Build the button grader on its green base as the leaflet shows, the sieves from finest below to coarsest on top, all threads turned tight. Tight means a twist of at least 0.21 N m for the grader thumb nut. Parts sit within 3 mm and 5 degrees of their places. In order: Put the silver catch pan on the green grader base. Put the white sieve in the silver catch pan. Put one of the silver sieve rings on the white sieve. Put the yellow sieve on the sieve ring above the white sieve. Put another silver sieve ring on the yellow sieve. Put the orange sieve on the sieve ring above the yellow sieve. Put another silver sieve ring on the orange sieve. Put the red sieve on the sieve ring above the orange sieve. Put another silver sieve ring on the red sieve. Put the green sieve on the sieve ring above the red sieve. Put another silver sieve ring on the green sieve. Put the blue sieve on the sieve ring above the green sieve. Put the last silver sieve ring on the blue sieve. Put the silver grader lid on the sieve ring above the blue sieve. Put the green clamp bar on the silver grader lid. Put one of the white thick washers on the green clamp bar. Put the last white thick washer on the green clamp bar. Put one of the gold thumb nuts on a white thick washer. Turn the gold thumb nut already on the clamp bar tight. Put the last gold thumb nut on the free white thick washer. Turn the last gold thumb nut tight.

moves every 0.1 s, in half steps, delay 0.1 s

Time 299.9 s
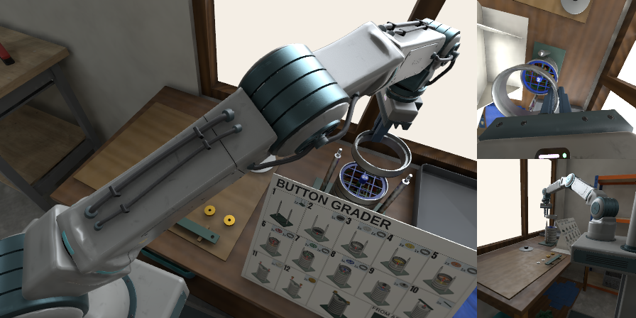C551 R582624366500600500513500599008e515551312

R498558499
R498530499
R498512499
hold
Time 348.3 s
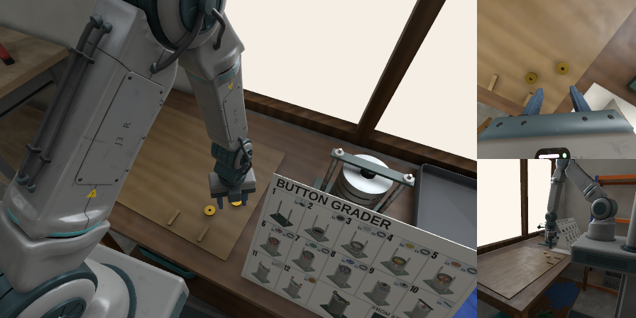C551 R497671350500600500599500516052e482528328

R513502543500514500500
R507504526500508500500
R504502512
hold
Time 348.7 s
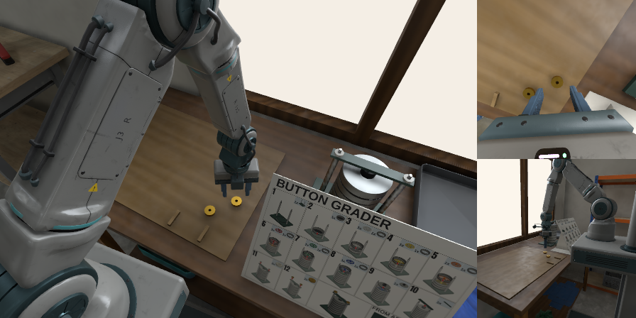C551 R500671357500600500600500508052e480531333

hold
hold
R499512497
R499526497
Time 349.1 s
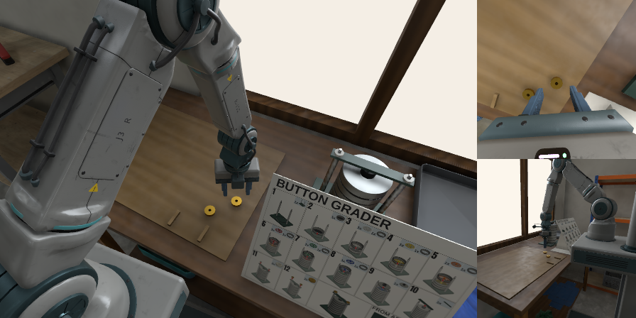C551 R500671358500600500600500508052e480531333

R501548498
R500562500
R498556499
R500538500
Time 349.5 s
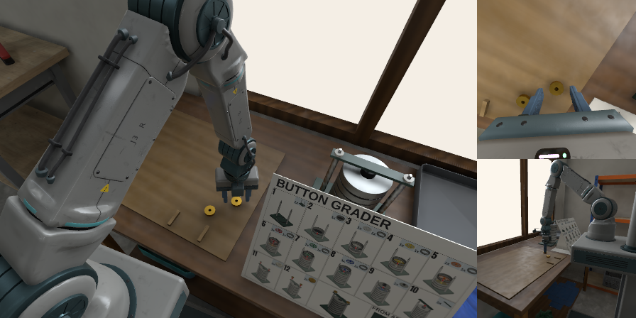C551 R500682357500600500600500508052e483538337

R501518498
hold
hold
hold
R500500500500502500460
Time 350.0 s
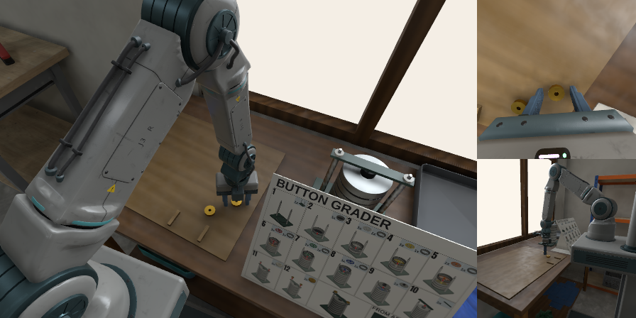C551 R500685357500600500600500508052e485542339

R500500500500502500460
R500500500500500500465
hold
R500492500
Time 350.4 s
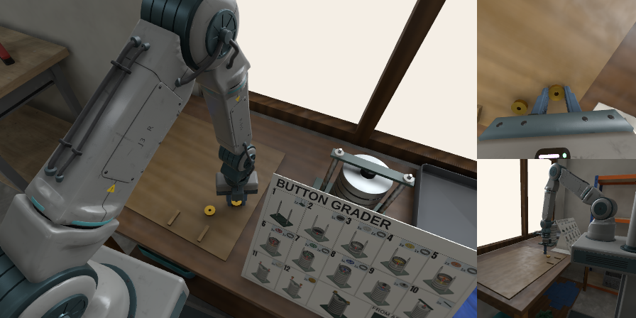C551 R500685357500600500600500508031e485542339

R500480500
R500458500
R500430500
R500404500
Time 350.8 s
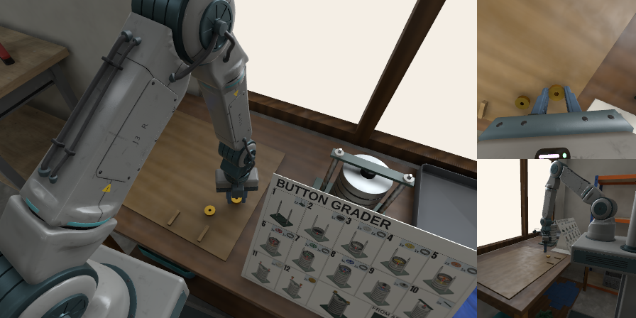C551 R500679357500600500600500508031e484539337

R502390501
R513388498500494500500
R531392496500486500500
R552404492500478500500
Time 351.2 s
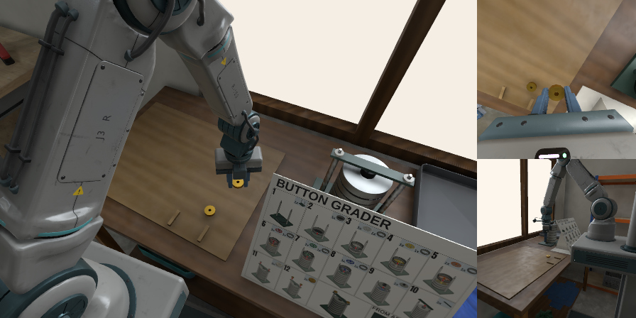C551 R502658357500600500599500510031e476523326

R573424489499470502500
R586446487499462502500
R591460486500460500500
R589466485500460500500
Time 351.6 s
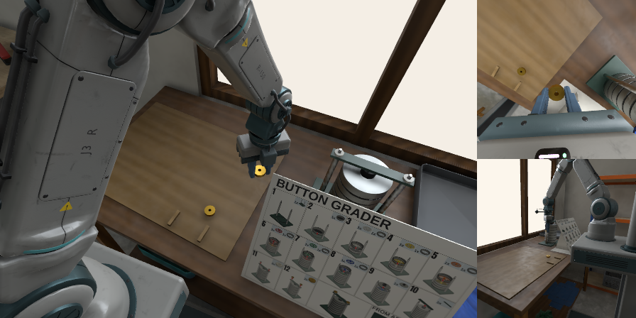C551 R516643355500600500595500532031e478517315

R589470485500460500500
R591470486500460500500e536512480
R591470486501460498500
R589468485501460498500
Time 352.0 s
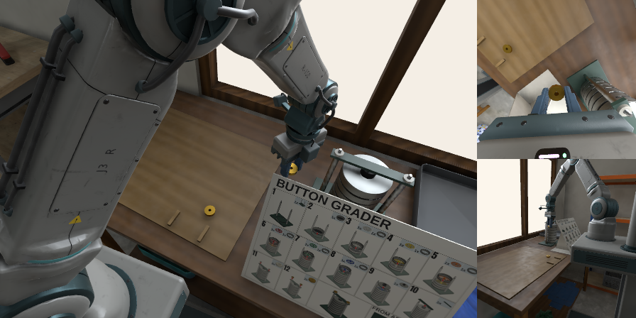C551 R535637352499600500582501558031e486519309

R589470485501460498500
R591468486500460500500
R590470488500460500500
R591470486500460500500
